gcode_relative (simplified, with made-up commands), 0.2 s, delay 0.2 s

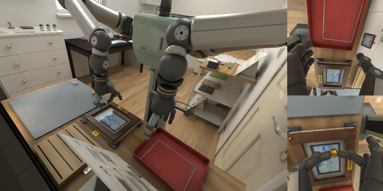R 428 -36 67, -11 -2 -99, -99 -2 11, 12, tips 0 -18 128, 23 78 145, 0 12 130, -23 78 145. L 443 273 143, 1 0 -100, 100 1 1, 105, tips 0 62 145, 23 -60 147, 0 -61 146, -23 -60 147. Base. Camera 763 404 498, -69 -46 -56, -60 79 11

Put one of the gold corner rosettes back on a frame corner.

T1 G91 G1 X22.5 Y39.1 Z-0.4 A0.0 B0.0 C0.0 S0.0
T2 G91 G1 X0.0 Y0.0 Z0.0 A0.0 B0.0 C0.0 S105.1
